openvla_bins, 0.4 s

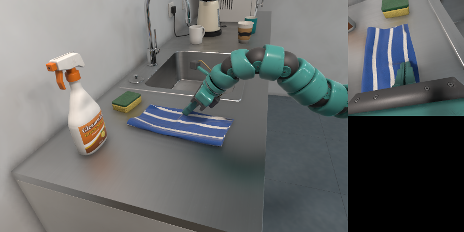R 43 -17 794, -56 54 63, 36 -52 77, 2. Camera 1350, -5 -84 -55

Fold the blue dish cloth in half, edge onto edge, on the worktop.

127 130 126 128 128 128 8
